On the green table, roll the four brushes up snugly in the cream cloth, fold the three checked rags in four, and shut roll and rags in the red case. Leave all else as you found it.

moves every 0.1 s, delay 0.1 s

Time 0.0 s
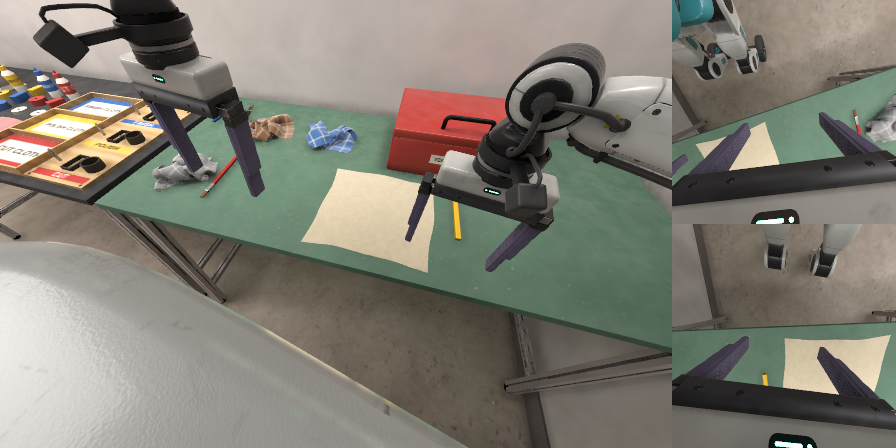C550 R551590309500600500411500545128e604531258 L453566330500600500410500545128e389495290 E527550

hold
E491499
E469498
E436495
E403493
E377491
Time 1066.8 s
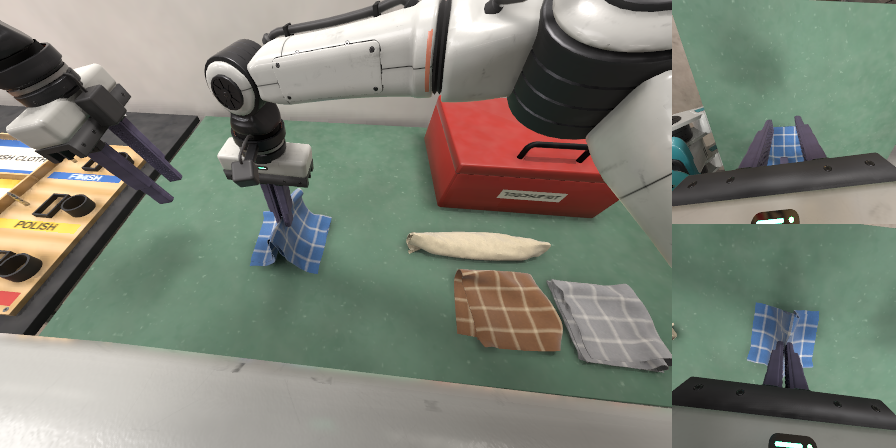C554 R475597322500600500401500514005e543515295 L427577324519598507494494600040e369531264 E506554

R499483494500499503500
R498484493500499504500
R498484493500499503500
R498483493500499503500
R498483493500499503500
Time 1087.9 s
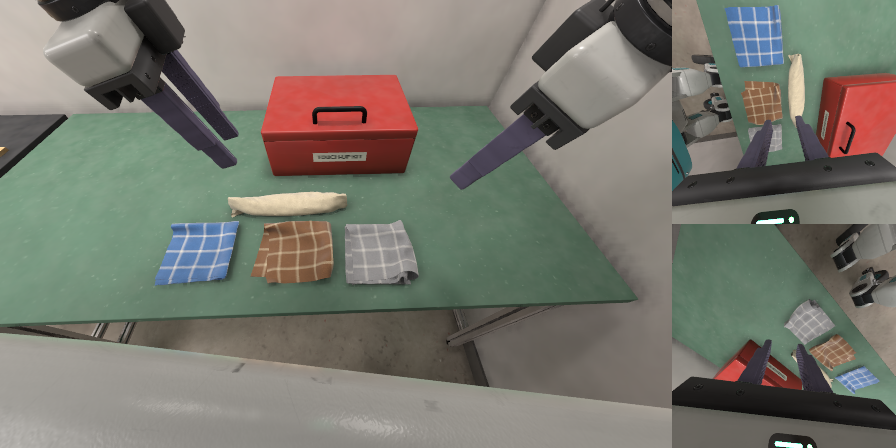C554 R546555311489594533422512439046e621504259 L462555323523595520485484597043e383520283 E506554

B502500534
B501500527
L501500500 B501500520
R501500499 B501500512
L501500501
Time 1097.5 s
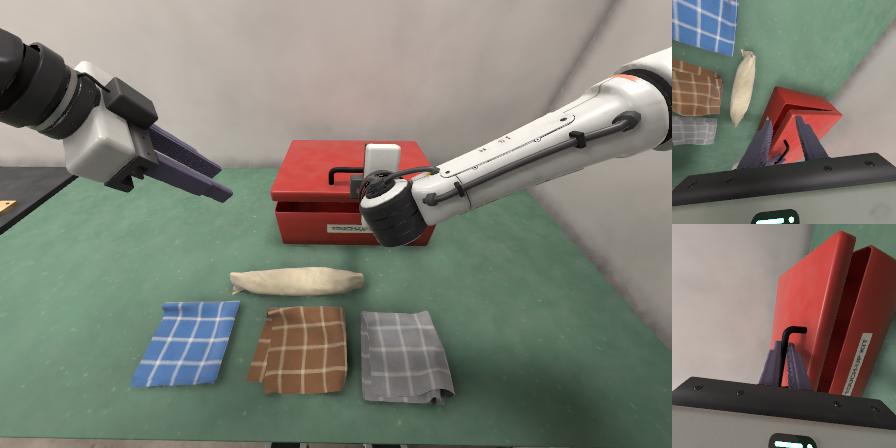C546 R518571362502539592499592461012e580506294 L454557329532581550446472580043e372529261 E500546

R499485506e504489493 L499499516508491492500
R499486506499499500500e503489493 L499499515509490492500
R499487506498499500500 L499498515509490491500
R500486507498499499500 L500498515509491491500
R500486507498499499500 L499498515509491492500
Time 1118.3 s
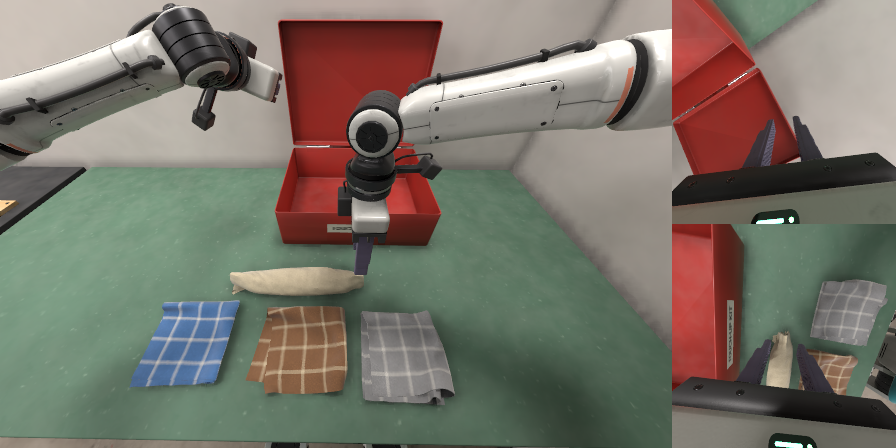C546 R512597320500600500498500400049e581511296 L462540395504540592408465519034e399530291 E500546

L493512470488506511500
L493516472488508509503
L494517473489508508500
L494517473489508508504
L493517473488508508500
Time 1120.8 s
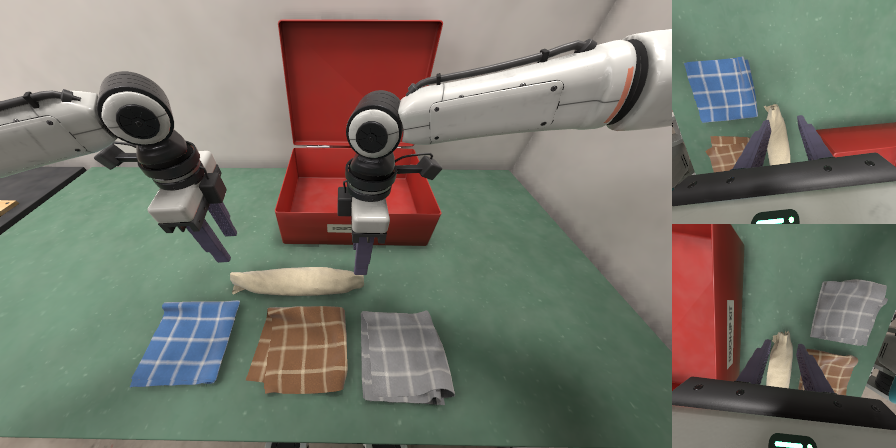C546 R512598320500600500498500400049e581511296 L446594323501600506495494600050e383532277 E500546

hold
hold
L500500500
R500502500500500500503 L500502500
R500510501500499500500 L500510499
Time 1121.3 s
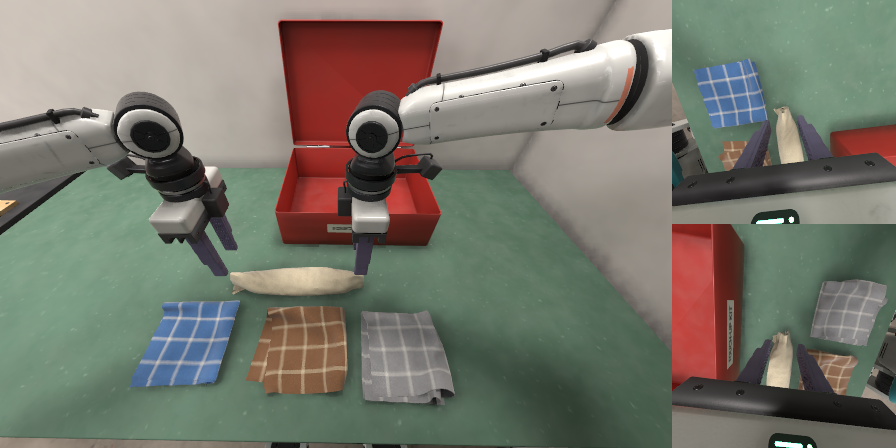C546 R512598320500600500498500400049e581511296 L446597320500600500500500600050e383533278 E500546

R500518501500498500505 L501518499500500501503
R501522502 L501523499500499501500
R501523502500499500503 L501523498500499500504
R500523502500498500500 L501522498
R500522502 L500522498501499500500e499505499
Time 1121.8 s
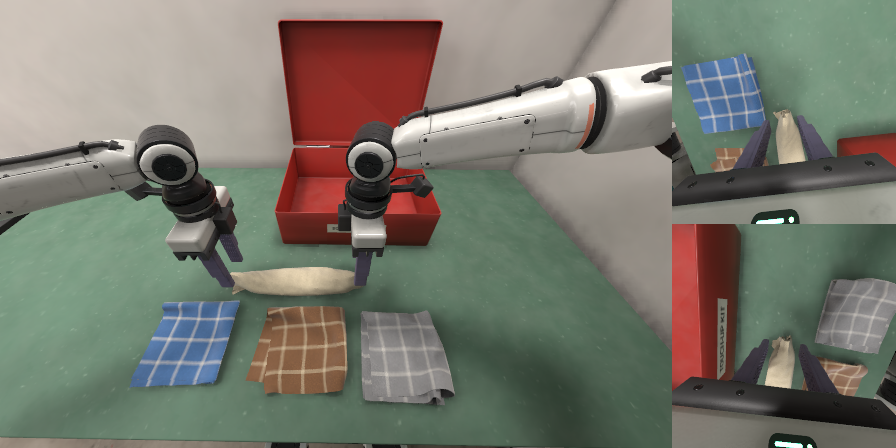C546 R513608321500600499500499400057e580516298 L446608319500600500499500600054e383537278 E500546

R500517502e497505502 L500518499
R501512501 L500512500500500500500
R500510500 L500510500
R500511499 L500510500
R500510500 L500510500
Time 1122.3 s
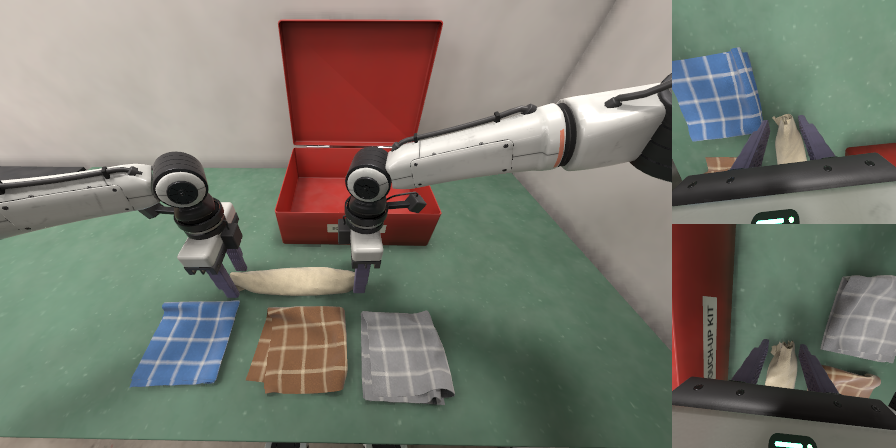C546 R513616321500600500501500400057e578520299 L446616318500600500498500600054e384540278 E500546

R500510500 L500509500
R500506500 L500506500
hold
R500500500
hold
R500500500500499500497 L500500500500500500497
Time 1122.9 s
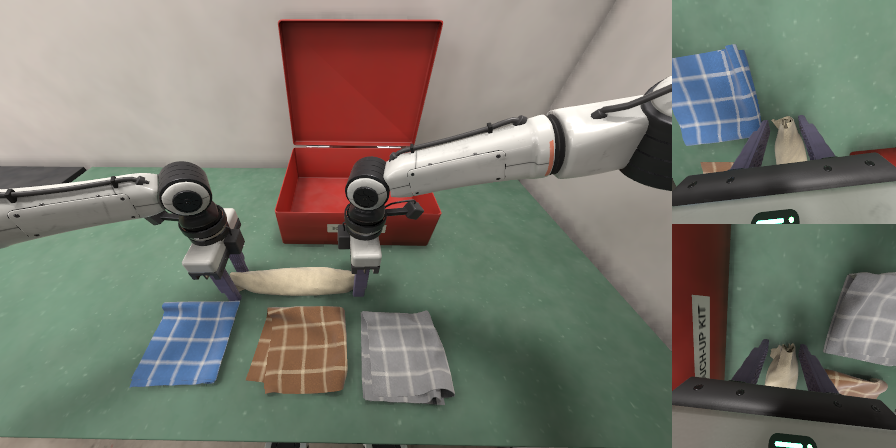C546 R513619321500600500501500400057e578522300 L446619318500600500498500600054e384541278 E500546

hold
L500499501
hold
R500500499 L501500501500500500497
R500500499500500500497
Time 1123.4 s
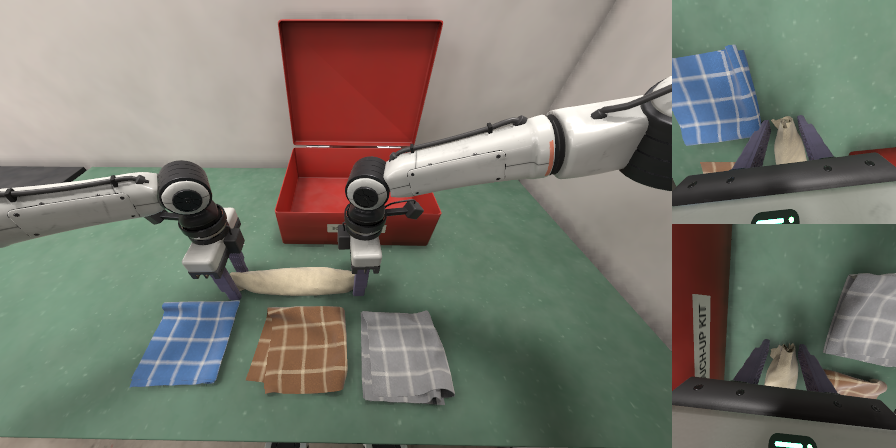C546 R513619321500600500502500400054e578522300 L446619319500600500498500600051e384541278 E500546

L500500501500500500497
R500500500501500500497
L500500501500500500497
R500500500500500500497
R500500500 L500500500500500500497
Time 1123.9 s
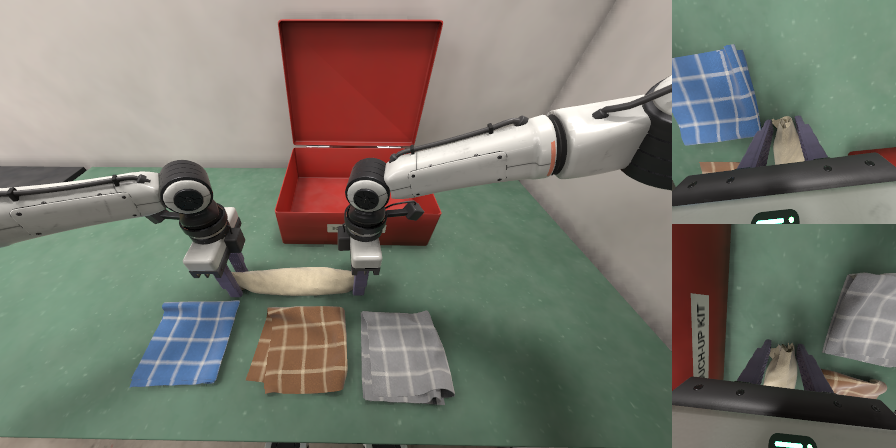C546 R513619321500600501502501400048e578522300 L446619319500600500498500600042e384541279 E500546

R500500500500500501497 L500500500
L500500500500500500497
R500500500500500500497
L500500500500500500497
R500500500500500500497
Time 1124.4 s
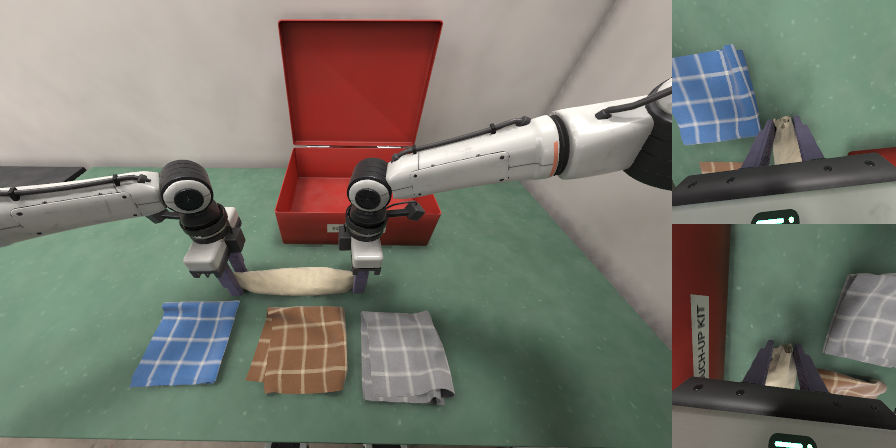C546 R513619321500600500502500400039e579522300 L446619319500600500498500600036e384541279 E500546

R500500500 L500500500500500500497
R500500500500500500497
L500500500500500500497
R500500500500500500497
L500500500500500500497
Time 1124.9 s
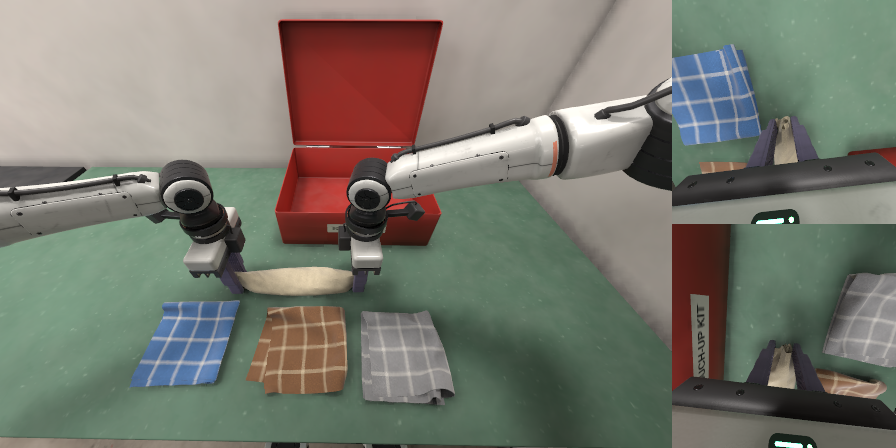C546 R513619321500600500502500400033e579522300 L446619319500600500498500600027e384541279 E500546

R500500500500500500497
L500500500500500500497
R500500500500500500497
L500500500500500500497
R500500500500500500497
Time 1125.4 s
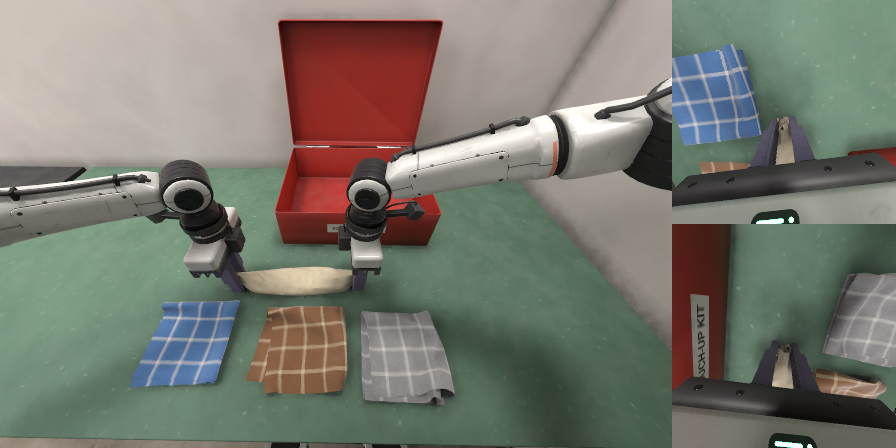C546 R513619321500600500502500400024e579522300 L446619319500600500498500600021e384541279 E500546

L500500500500500500497
R500500500500500500497
L500500500500500500497
R500500500500500500497
L500500500500500500497
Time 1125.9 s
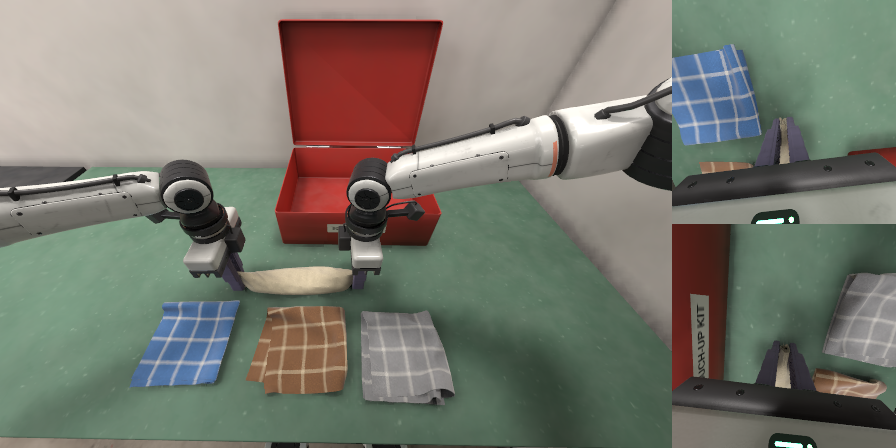C546 R513619321500600500502500400018e579522300 L446619319500600500498500600012e384541279 E500546

R500500500500500500497
L500500500500500500497
R500500500500500500497
hold
R500500500500500500497
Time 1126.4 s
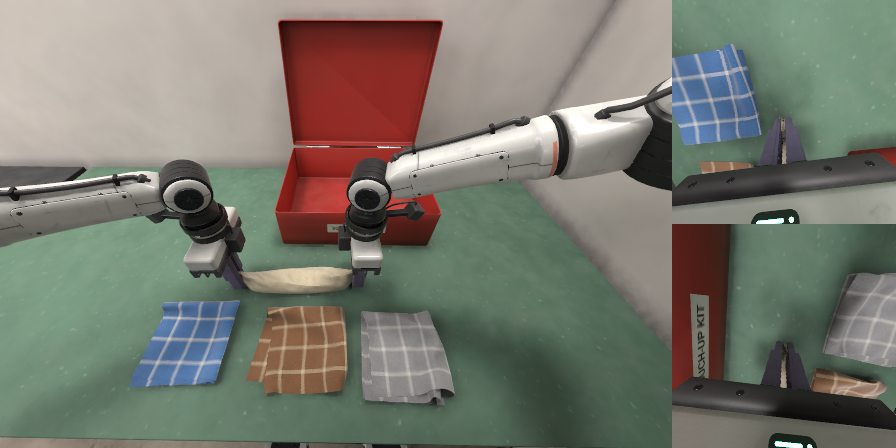C546 R513619321500600500502500400008e579522300 L446619319500600500498500600007e384541279 E500546

hold
hold
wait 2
R500497500 L500497500
R501494500 L500494500500499500500
R501492500500501499500 L501492501
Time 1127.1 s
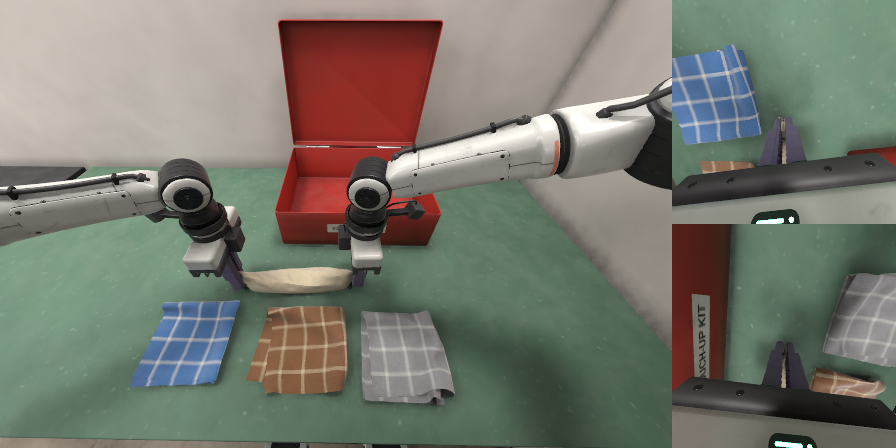C546 R513619321500600500502500400007e579522300 L447618319500600500498500600007e384541279 E500546

R501491500 L501492501
R502487501 L502488501
R503483501 L503482501
R504481501 L504480501
R504480501e505487495 L504480501
